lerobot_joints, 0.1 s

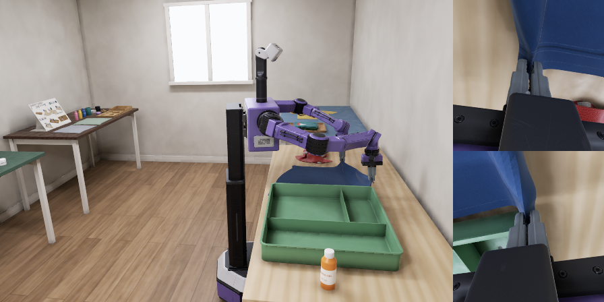R joints 75 54 100 84 -69 -102 -18, 576 -327 116, 6 -2 -100, 98 -19 6, 6. L joints 86 29 77 82 -69 -86 -22, 564 117 69, 6 -1 -100, -98 19 -6, 7. Torso joints 775. Base. Camera -147 -2077 831, -1 95 -30, 100 -1 -4
{"right_j1.pos": 75.3, "right_j2.pos": 54.1, "right_j3.pos": 99.8, "right_j4.pos": 84.4, "right_j5.pos": -69.4, "right_j6.pos": -101.8, "right_j7.pos": -17.6, "right_grip.pos": 7, "left_j1.pos": 86.2, "left_j2.pos": 28.8, "left_j3.pos": 76.7, "left_j4.pos": 81.9, "left_j5.pos": -68.9, "left_j6.pos": -85.8, "left_j7.pos": -21.6, "left_grip.pos": 7, "t1.pos": 775.1, "forward.pos": 0.0, "left.pos": 0.0, "turn_left.pos": 0.0}

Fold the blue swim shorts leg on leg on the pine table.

{"right_j1.pos": 78.0, "right_j2.pos": 59.7, "right_j3.pos": 99.9, "right_j4.pos": 94.6, "right_j5.pos": -66.5, "right_j6.pos": -105.3, "right_j7.pos": -11.5, "right_grip.pos": 7, "left_j1.pos": 87.6, "left_j2.pos": 32.6, "left_j3.pos": 77.6, "left_j4.pos": 88.8, "left_j5.pos": -69.9, "left_j6.pos": -87.1, "left_j7.pos": -18.0, "left_grip.pos": 7, "t1.pos": 775.1, "forward.pos": 0.0, "left.pos": 0.0, "turn_left.pos": 0.0}
